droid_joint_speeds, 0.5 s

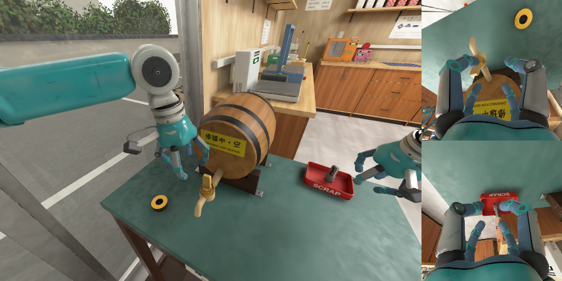R joints 21 57 -38 105 42 -73 27, 447 -384 154, 33 -7 -94, 92 26 30, 40, tips 0 -27 123, 27 0 123, 0 27 123, -27 0 123. L joints 51 25 -56 91 56 -87 -25, 445 71 195, 6 -14 -99, 0 99 -14, 61, tips 0 37 123, 37 0 123, 0 -37 123, -36 0 123. Torso joints 653. Base. Head 2 34. Camera 162 2 451, 83 3 -56, 3 -100 0

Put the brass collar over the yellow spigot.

[0.00, 0.00, 0.00, 0.00, 0.00, 0.00, 0.00, 0.68, 0.000, 0.000, 0.000, 0.000, 0.000, 0.000, 0.000, 0.000, 0.000, 0.000, 0.000, 0.000, -0.30, 0.13, 0.19, 0.11, -0.35, -0.05, 1.07, 0.51, 0.000, 0.000, 0.000, 0.000, 0.000, 0.000, 0.000, 0.000, 0.000, 0.000, 0.000, 0.000, 0.000, 0.000, 0.000, 0.000, 0.00, 0.00]
